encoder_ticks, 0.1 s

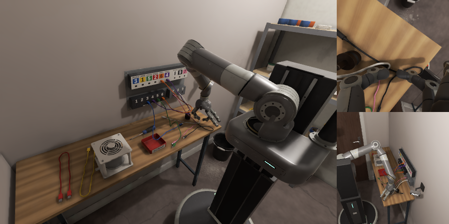R joints 75 74 -51 101 -92 -57 -86, -162 -467 862, -3 6 -100, -47 88 7, 16, tips 0 -20 158, 30 125 156, 0 19 160, -30 123 159. Torso joints 919. Base. Camera 655 163 1562, -52 -66 -55, -81 58 7
2897,2888,1471,3202,1005,1399,1075,16,0,-20,158,30,125,156,0,19,160,-30,123,159,919,0,0,2048

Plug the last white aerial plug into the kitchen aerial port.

2902,2910,1485,3181,1016,1411,1079,16,0,-20,158,30,125,156,0,19,160,-30,127,154,919,0,0,2048
